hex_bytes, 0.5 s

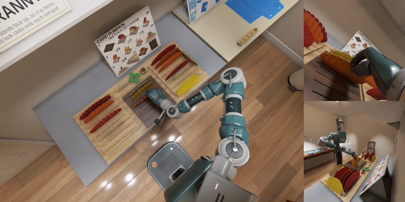R -9 954 316, -34 84 42, -61 -54 59, 0, tips 15 40 124, 24 53 125, 7 52 125, -11 43 56, -22 42 51. Base. Camera 1082, 1 96 28, 100 -1 0

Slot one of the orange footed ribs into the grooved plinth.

7FA9648E8BA985A7F0FFF800800800800800800800800800800800800800800800800800800
